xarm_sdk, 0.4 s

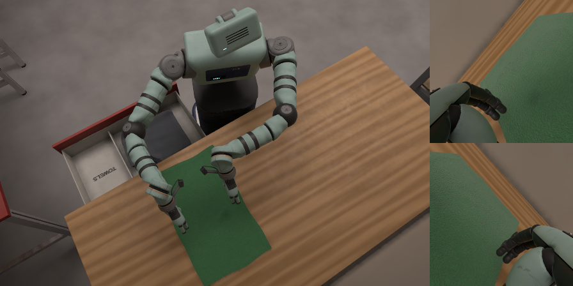R 716 -272 245, 0 0 -100, 94 35 0, 50, tips 13 8 105, 18 71 105, 3 71 105. L 642 -69 244, 0 0 -100, -95 -31 0, 50, tips 12 -8 104, 18 -70 105, 3 -71 105. Base. Camera 920 -132 1424, -40 3 -92, 14 99 -3
right.set_servo_cartesian([715.8, -272.2, 244.7, -180.0, -0.1, 110.2])
right.set_gripper_position(523)
right.move_thumb(12.7, 8.4, 104.6)
right.move_index(17.8, 70.6, 105.1)
right.move_middle(3.3, 70.6, 105.1)
left.set_servo_cartesian([642.2, -68.7, 244.2, -179.9, 0.1, -72.1])
left.set_gripper_position(525)
left.move_thumb(12.5, -7.9, 104.2)
left.move_index(17.8, -70.0, 104.9)
left.move_middle(3.3, -70.7, 105.1)
base.move(0.0, 0.0, 0.0)

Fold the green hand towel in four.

right.set_servo_cartesian([717.3, -272.1, 212.5, -179.9, -0.1, 110.2])
right.set_gripper_position(527)
right.move_thumb(12.8, 8.2, 104.6)
right.move_index(17.8, 70.8, 105.1)
right.move_middle(3.3, 71.0, 105.1)
left.set_servo_cartesian([643.3, -67.5, 212.6, -179.9, 0.0, -70.9])
left.set_gripper_position(528)
left.move_thumb(12.6, -7.7, 104.2)
left.move_index(17.8, -70.2, 104.9)
left.move_middle(3.3, -70.9, 105.1)
